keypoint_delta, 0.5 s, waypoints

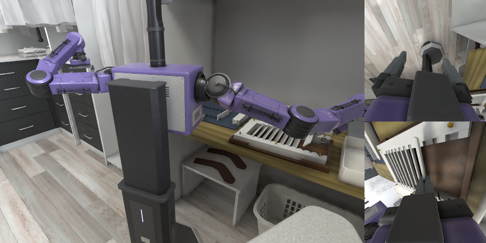R 595 437 825, -45 79 41, 63 61 -48, 5. L -554 238 1125, 0 100 0, 89 0 46, 94. Base. Camera 528, -1 40 92, 100 2 0

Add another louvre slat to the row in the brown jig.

R508507488503503498497497503 L500500500 B500500500
